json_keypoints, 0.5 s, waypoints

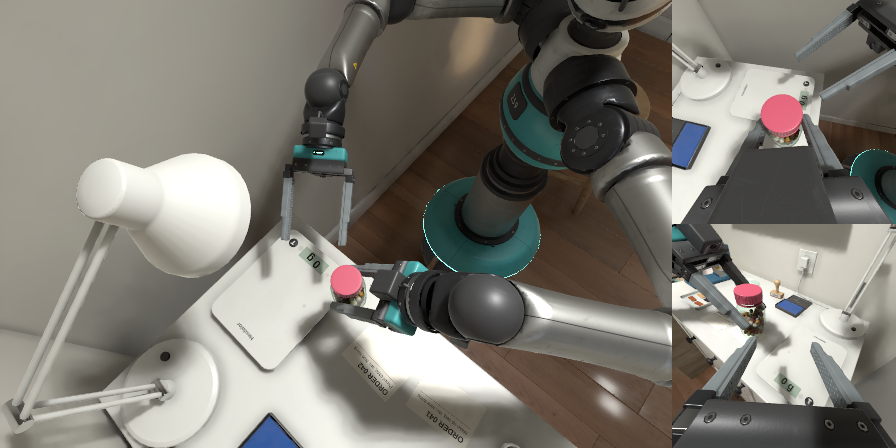R 474 271 146, 16 89 -44, 98 -18 0, 80. L 425 359 143, 61 -33 -72, -47 -88 1, 50. Camera 407 518 691, 5 -44 -90, -100 4 -8
{"right": {"points": [455.0, 164.3, 198.1, 424.7, 279.4, 145.9, 523.1, 261.8, 145.6]}, "left": {"points": [351.3, 399.2, 228.4, 408.6, 328.5, 142.8, 441.4, 390.5, 142.3]}}

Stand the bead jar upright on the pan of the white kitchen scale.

{"right": {"points": [457.9, 175.3, 188.6, 428.5, 294.4, 145.5, 526.9, 276.8, 145.7]}, "left": {"points": [391.1, 371.9, 232.5, 465.6, 320.4, 147.3, 480.7, 383.9, 147.1]}}
